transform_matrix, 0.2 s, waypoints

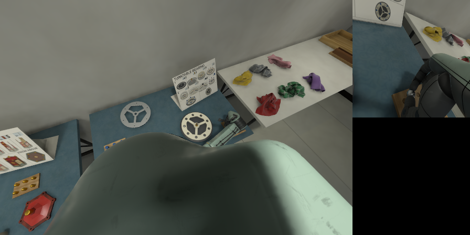R 260 -580 818, 0 -1 -100, 59 -81 1, 5, tips 23 37 129, 25 70 131, 8 53 81, -14 49 72. Base. Camera 86 -30 1678, 41 -22 -89, -47 -88 0
matrix: 0.807 0.591 0.001 0.260 0.591 -0.807 -0.010 -0.580 -0.005 0.009 -1.000 0.818; gripper: 0.005; thumb: 0.023 0.037 0.129; index: 0.025 0.070 0.131; middle: 0.008 0.053 0.081; ring: -0.014 0.049 0.072
base: 0.000 0.000 0.000

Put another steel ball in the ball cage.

matrix: 0.798 0.603 0.002 0.271 0.603 -0.798 -0.003 -0.527 0.000 0.004 -1.000 0.822; gripper: 0.000; thumb: 0.023 0.041 0.126; index: 0.026 0.063 0.127; middle: 0.008 0.053 0.078; ring: -0.014 0.050 0.070
